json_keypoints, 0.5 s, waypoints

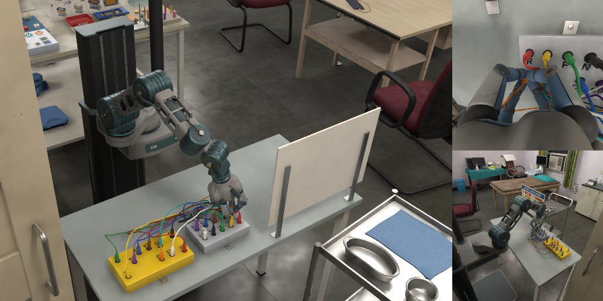R 608 4 66, 3 27 -96, -75 -62 -20, 4, tips 0 -13 156, 9 0 155, 0 10 155, -15 0 157. Base. Camera 1581 -890 1289, -60 53 -60, 63 77 5
{"arm": {"points": [604.1, -29.1, 181.2, 617.3, 11.3, 68.3, 598.9, -3.9, 63.3], "thumb": [0.0, -13.2, 156.2], "index": [9.1, 0.0, 154.9], "middle": [0.0, 10.3, 155.1], "ring": [-14.7, 0.0, 156.6]}, "base": [0.0, 0.0, 0.000]}

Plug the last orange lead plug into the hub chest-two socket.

{"arm": {"points": [605.5, -28.8, 181.1, 615.8, 9.9, 67.5, 600.6, -2.5, 63.7], "thumb": [0.0, -8.2, 152.7], "index": [3.1, 0.0, 149.3], "middle": [0.0, 3.2, 149.6], "ring": [-3.2, 0.0, 149.1]}, "base": [-0.1, 0.0, 0.000]}
